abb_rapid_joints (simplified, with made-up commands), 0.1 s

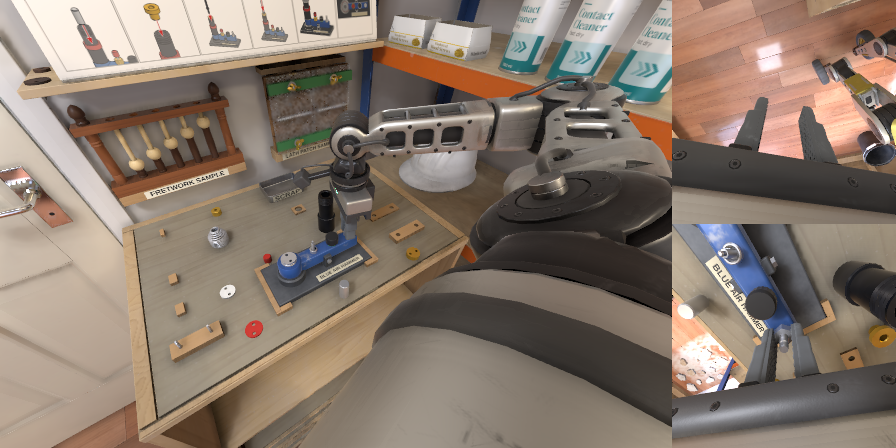R joints 50 85 -61 120 -99 83 -23, 333 -376 83, 0 -1 -100, 84 -54 0, 17. L joints 122 80 -103 129 106 -101 4, 310 309 239, 0 0 -100, -71 -70 0, 35. Torso joints 481. Base. Head -49 44. Camera 94 -62 478, 47 -54 -69, -75 -66 0
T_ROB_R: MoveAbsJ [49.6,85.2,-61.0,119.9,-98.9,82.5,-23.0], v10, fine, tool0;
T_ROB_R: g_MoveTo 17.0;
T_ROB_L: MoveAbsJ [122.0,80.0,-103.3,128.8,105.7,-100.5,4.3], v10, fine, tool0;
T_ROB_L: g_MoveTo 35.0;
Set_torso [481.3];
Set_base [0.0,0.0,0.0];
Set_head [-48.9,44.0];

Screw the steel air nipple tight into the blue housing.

T_ROB_R: MoveAbsJ [48.6,85.3,-59.9,119.8,-98.5,82.2,5.7], v50, fine, tool0;
T_ROB_R: g_MoveTo 8.0;
T_ROB_L: MoveAbsJ [122.0,80.0,-103.3,128.8,105.7,-100.6,4.3], v10, fine, tool0;
